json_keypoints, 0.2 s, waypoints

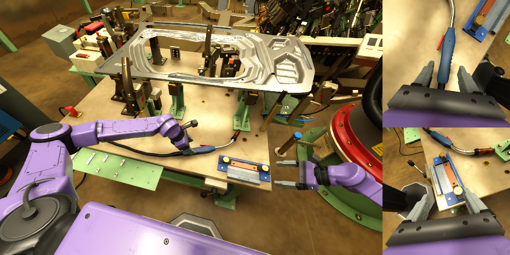R 421 -288 98, 13 73 -67, 98 -17 0, 80. L 472 107 76, 18 -41 -89, -92 -40 0, 58. Base. Head 14 53. Camera 122 19 706, 58 14 -80, 24 -97 0
{"right": {"points": [406.3, -376.2, 178.8, 372.1, -279.6, 98.6, 470.9, -297.0, 98.3]}, "left": {"points": [450.0, 156.5, 183.5, 435.6, 91.2, 76.5, 507.4, 122.4, 76.4]}, "base": [0.0, 0.0, 0.000], "head": [0.243, 0.924]}

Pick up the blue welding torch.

{"right": {"points": [406.7, -376.7, 178.4, 372.4, -280.1, 98.3, 471.3, -297.5, 97.9]}, "left": {"points": [464.7, 123.7, 168.8, 441.4, 78.5, 53.3, 513.2, 109.8, 53.1]}}
